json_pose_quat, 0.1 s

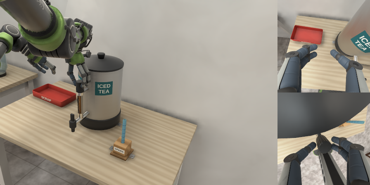R 481 299 275, 7 -24 -97, 26 -93 25, 40, tips 0 -29 145, 12 28 147, -12 28 147. L 423 508 269, 54 27 -80, 44 -90 0, 34, tips 0 26 145, 12 -25 147, -12 -25 147. Base. Camera 60 -545 724, 60 65 -46, 76 -64 10
{"right": {"position": [0.481, 0.299, 0.275], "rotation": [0.126, 0.983, 0.132, 0.017], "gripper": 0.040, "thumb": [0.000, -0.029, 0.145], "index": [0.012, 0.028, 0.147], "middle": [-0.012, 0.028, 0.147]}, "left": {"position": [0.423, 0.508, 0.269], "rotation": [0.073, -0.924, -0.214, -0.308], "gripper": 0.034, "thumb": [0.000, 0.026, 0.145], "index": [0.012, -0.025, 0.147], "middle": [-0.012, -0.025, 0.147]}, "base": [0.000, 0.000, 0.000]}

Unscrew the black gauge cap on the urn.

{"right": {"position": [0.482, 0.300, 0.275], "rotation": [0.112, 0.984, -0.140, -0.015], "thumb": [0.000, -0.029, 0.146], "index": [0.012, 0.029, 0.147]}, "left": {"rotation": [0.073, -0.924, -0.214, -0.309], "thumb": [0.000, 0.027, 0.145]}}
